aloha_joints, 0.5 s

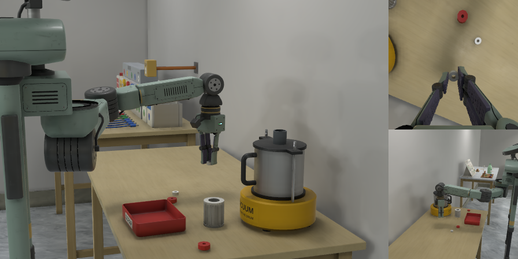R joints -77 98 85 74 83 97 153, 692 392 124, 0 -1 -100, -50 86 0, 19. Torso joints 611. Base. Camera 153 -1314 557, 27 95 -19, 96 -27 0
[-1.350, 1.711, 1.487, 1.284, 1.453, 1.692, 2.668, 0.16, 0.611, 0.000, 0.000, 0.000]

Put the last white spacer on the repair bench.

[-1.437, 1.608, 1.568, 1.216, 1.536, 1.586, 2.711, 0.11, 0.611, 0.000, 0.000, 0.000]
